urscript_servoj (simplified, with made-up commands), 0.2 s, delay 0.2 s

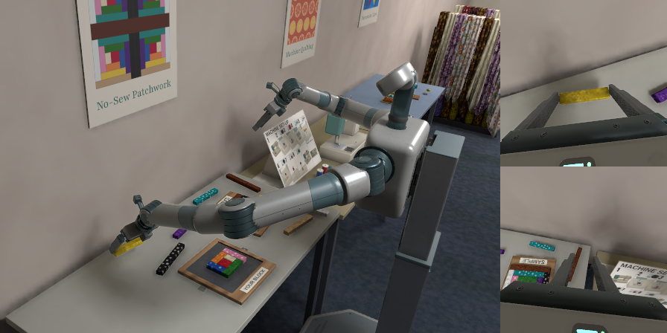R joints 77 43 -60 114 -123 97 60, 695 -237 313, 57 0 -82, -1 -100 0, 45. L joints 76 55 -96 63 -84 33 -9, 811 525 74, 60 -14 -79, -23 -97 0, 124. Torso joints 744. Base. Camera -167 1520 1106, 40 -79 -46, -87 -48 7
right: servoj([1.3397, 0.7579, -1.0520, 1.9907, -2.1490, 1.6899, 1.0441])
right: rq_move(166)
left: servoj([1.3257, 0.9666, -1.6705, 1.1037, -1.4590, 0.5715, -0.1557])
left: rq_move(8)
set_torso([0.744])
set_base([0.000, 0.000, 0.0000])

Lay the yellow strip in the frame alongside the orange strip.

left: servoj([1.2343, 0.9963, -1.4793, 1.0630, -1.1517, 0.7696, -0.8049])
left: rq_move(20)
set_base([0.000, 0.000, -0.0001])
